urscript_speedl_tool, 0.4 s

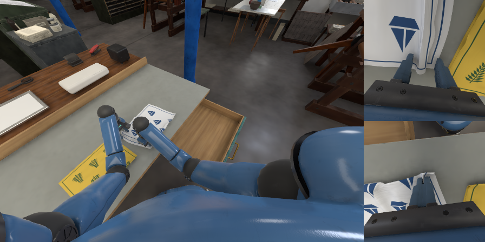R -199 701 317, -3 100 1, -48 0 -88, 2. L -384 703 390, 0 100 0, -46 0 -89, 47. Base. Head -11 55. Camera 1542, 0 82 57, 100 0 0

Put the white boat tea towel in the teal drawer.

speedl(in_tool([0.000, 0.000, 0.000, 0.00, 0.00, 0.00]), a=5) # right
rq_move(251) # right
speedl(in_tool([0.001, -0.005, 0.007, 0.04, 0.00, 0.01]), a=5) # left
rq_move(136) # left
set_base([0.000, 0.000, 0.000])
set_head([0.00, 0.00])
